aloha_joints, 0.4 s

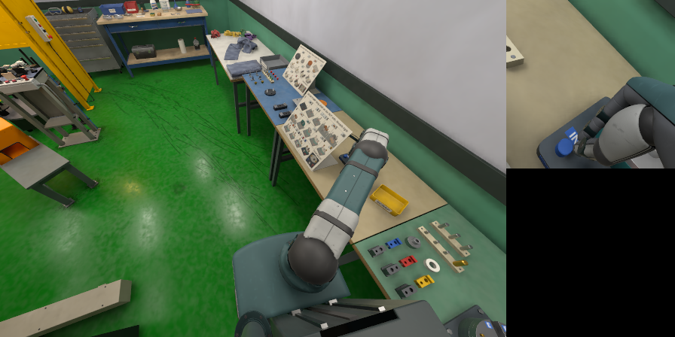R joints 49 71 50 27 18, 571 -557 64, 10 17 -98, 44 -89 -11, 0, tips 15 39 125, 17 53 126, 6 44 72. Torso joints 694. Base. Camera 13 158 818, 59 -12 -80, -20 -98 0
[0.862, 1.244, 0.874, 0.470, 0.314, 0.00, 0.015, 0.039, 0.125, 0.017, 0.053, 0.126, 0.006, 0.044, 0.072, 0.694, 0.000, 0.000, 0.000]

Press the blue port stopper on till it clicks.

[0.905, 1.111, 0.886, 0.588, 0.307, 0.27, 0.015, 0.019, 0.124, 0.015, 0.075, 0.125, 0.006, 0.044, 0.074, 0.694, 0.000, 0.000, 0.000]
